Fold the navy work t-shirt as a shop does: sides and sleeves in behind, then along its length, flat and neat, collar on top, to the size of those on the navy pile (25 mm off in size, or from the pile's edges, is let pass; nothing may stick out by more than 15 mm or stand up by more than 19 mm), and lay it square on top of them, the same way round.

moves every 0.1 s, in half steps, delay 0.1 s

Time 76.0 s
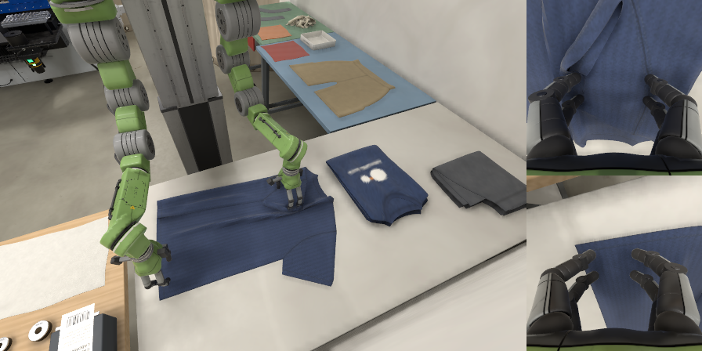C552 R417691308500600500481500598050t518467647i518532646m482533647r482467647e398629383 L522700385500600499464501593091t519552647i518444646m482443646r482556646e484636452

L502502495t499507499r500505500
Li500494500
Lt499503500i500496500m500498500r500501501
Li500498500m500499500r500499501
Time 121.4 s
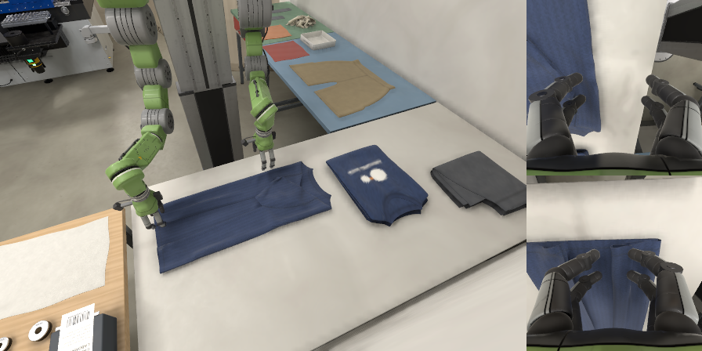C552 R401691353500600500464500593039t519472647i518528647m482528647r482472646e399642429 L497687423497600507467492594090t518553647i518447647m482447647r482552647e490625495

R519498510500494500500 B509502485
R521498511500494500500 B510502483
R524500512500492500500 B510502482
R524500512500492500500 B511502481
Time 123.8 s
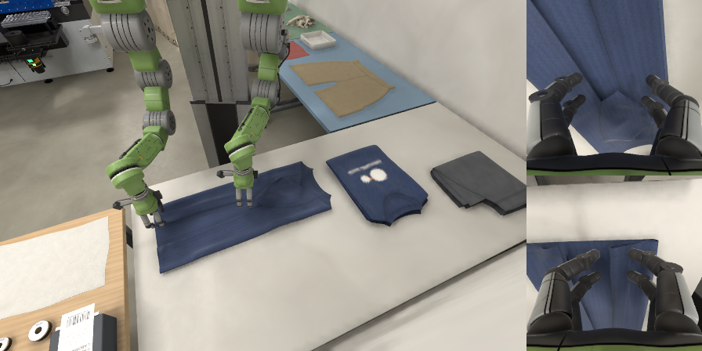C552 R401690354499600501464499593039t519472647i518528647m482528647r482472646e400643429 L480687377500600508503492600090t518553647i518447647m482447647r482552647e500625447

R514500509499496498500 B507502488
R512498508 B506501490
R509500507500498500500 B504501492
R508498503500498500500 B503501494
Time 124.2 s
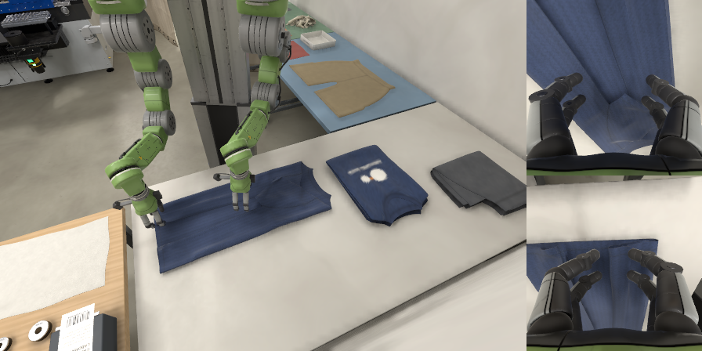C552 R401691355500600500465499594039t519472647i518528647m482528647r482472646e400644430 L478687374500600508506492600090t518553647i518447647m482447647r482552647e500625443

R503498503500498500500 B502501496
R503498503
hold
hold
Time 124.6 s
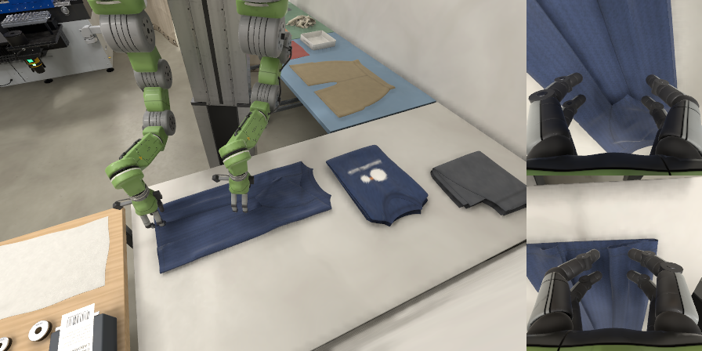C552 R401691355500600501465499594039t519472647i518528647m482528647r482472646e400644430 L478687373500600508507492599090t518553647i518447647m482447647r482552647e500625442

hold
R500498504500506500500 L493496488500504500500t500497500i500501500m500501500r500499500
R498498507500514500500e501498502 L487494471500510500500i500503500m500503500r500497500e490516469
R497496510500518500500 L483494462498514501500t500495500i500504500m500504500r500496500e488516459
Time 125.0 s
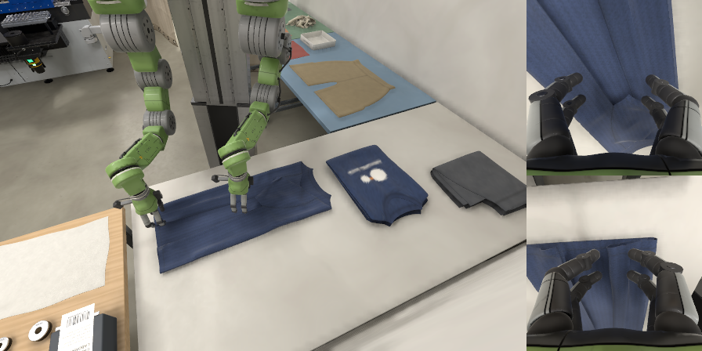C552 R401690355500600501469499595039t519472647i518528647m482528647r482472646e400644430 L476686371501600508510492599087t518551647i518448647m482447646r482552647e499626439

R495496510500520500500e500498504 L480494459498516501500t500491500i500512500m500512500r500488500e486512458
R495496510500522500500e499504509 L478492455498516501500t501500500i500502500m500502500r500499500e492502475
R496496512500524500500e500502504 L476492454498518501500t500494500i500513500m500513500r500488500e483504451
R495496515500528500500 L472492451498520501500t500504500i500499500m500499500r500502500
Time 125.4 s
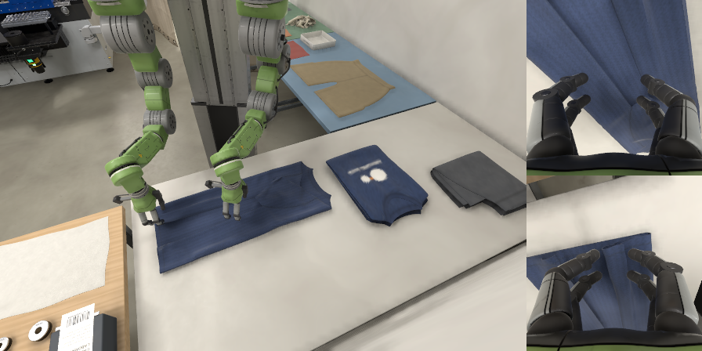C552 R400690357500600501485499599039t519472647i518528647m482528647r482472646e399644432 L472685361501600507522493597075t519546647i518455647m482455647r482545647e496628430

R495498515500530500500 L469494448498520501500t500501500i500504500m500504500r500496500
R496500512500530500500 L467496448498520501500t500500499i500497500m500497500r500503500
R496498512500530500500 L464494447499522503500t500498500i500500499m500501500r500499500
R496498512500532500500 L460496447497524503500i500503500m500504500r500496500
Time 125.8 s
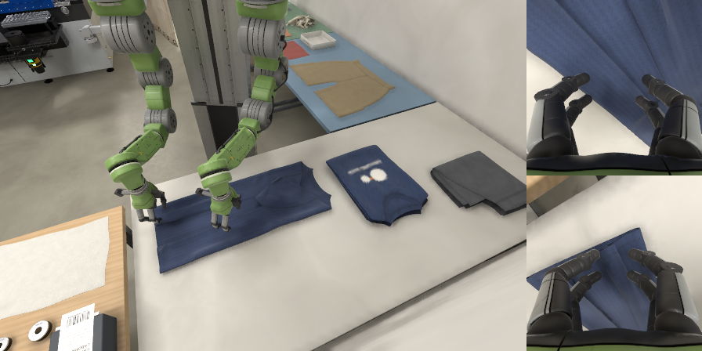C552 R399689360500600500507500600039t519472647i518528647m482528647r482472646e399645434 L465685350502600506537493593072t519545646i518457647m482457647r482543647e491628417

R496498512500534500500 L458498448496526501500t500493500i500512499m500512499r500488499
R496500512500536500500 L457500450496526501500t500496500i500502500m500502500r500498500
R496500512500536500500 L454500454496526501500t500492499i500510499m500509499r500491499
R496502512500536500500 L453502456496526501500t500498500i500497500m500497500r500503500
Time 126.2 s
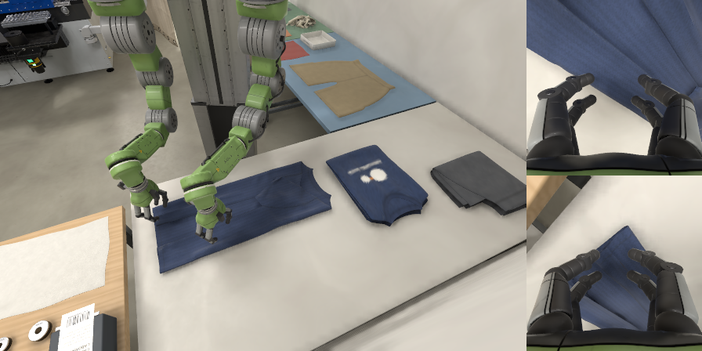C552 R398689362500600500533500595039t519472647i518528647m482528647r482472646e399646437 L455685338502600505554495584061t519540646i518463646m482463646r482537647e485627406

R498502511500534500500 L451502457497526503500t500498500i500500501m500500501r500501500
R498502511500534500500 L450504459497526503500t500499501m500498501r500502501
R497502510500536500500 L449506462496526501500t500497500i500501500m500501500r500499500
R497504510500536500500 L448508466496524501500i500505499m500505499r500495499
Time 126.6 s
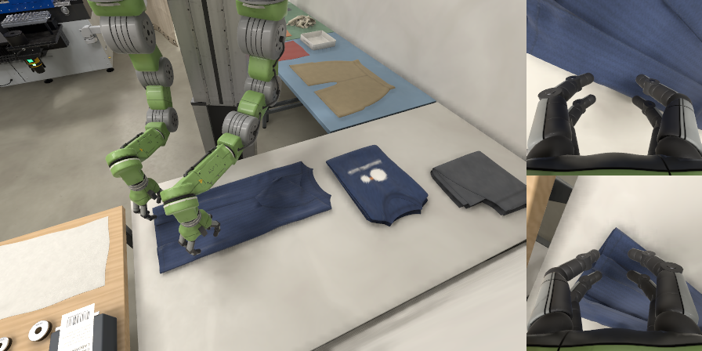C552 R397690364500600500556500583039t519472647i518528647m482528647r482472646e399647439 L444686329502600504569496572058t519537647i518463647m482463647r482537647e478625396

R498504507500534500500 L448508471496524501500t500491498i500514497m500514497r500486497
R498506507500532500500 L447510475496524501500t500499500i500501500m500501500r500499500
R500504506500532500500 L449512479497524503500t500492499i500509499m500509499r500491499
R500506506500532500500 L452512480497522503500t500500501i500497501m500497501r500503501
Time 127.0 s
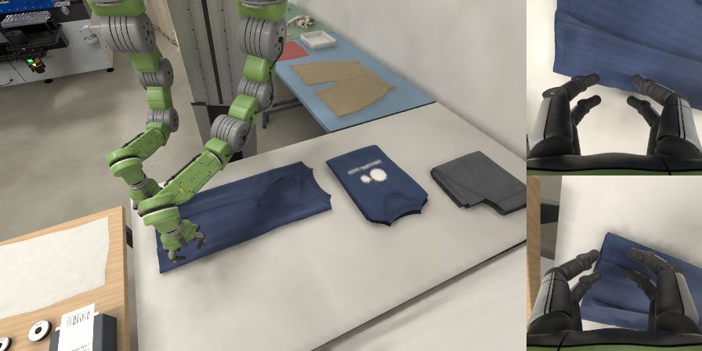C552 R397691365500600500574500567039t519472647i518528647m482528647r482472646e399648440 L433688323502600502581497559046t519532646i518470646m482470646r482530646e471622389

R500506506500530500500 L453512484496522501500t500499501i500500501m500500501r500500501
R500506504500526500500 L454512488496520501500t500501501
R500504504500524500500 L458512491499518503500t500498501i500500501m500500501r500500501
R501504504500524500500 L460510492499516503500t500496499i500505499m500505499r500495499
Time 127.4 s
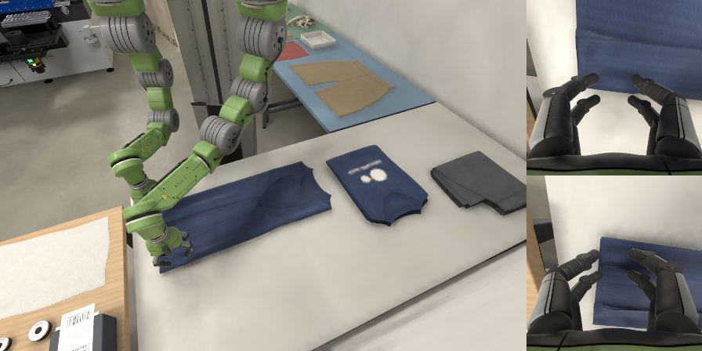C552 R397693366500600500585500552039t519472647i518528647m482528647r482472646e399649441 L424691320501600501588498548044t519531647i518470647m482470647r482530647e466620385

R501504504500522500500 L463510493496516501500t500498500i500502500m500502500r500498500
R501504502500520500500 L466510496496514501500
R501504504500516500500 L473508498498512501500
L485504499
